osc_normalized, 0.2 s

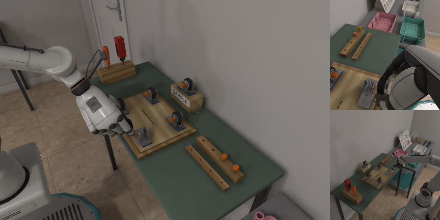R 507 -127 121, 47 15 -87, -3 -98 -19, 26, tips 21 34 176, 22 98 178, 9 64 89, -14 61 79, -31 59 72. Base. Camera 321 -718 665, 39 68 -62, 85 -52 -3

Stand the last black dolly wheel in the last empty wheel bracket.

[-0.005, -0.004, -0.041, -0.004, -0.009, 0.018, 0.84, 0.000, 0.000, 0.000, 0.000, 0.000, 0.000, 0.000, 0.000, 0.000, 0.000, 0.000, 0.000, 0.000, 0.000, 0.000, 0.000, 0.000, 0.000]
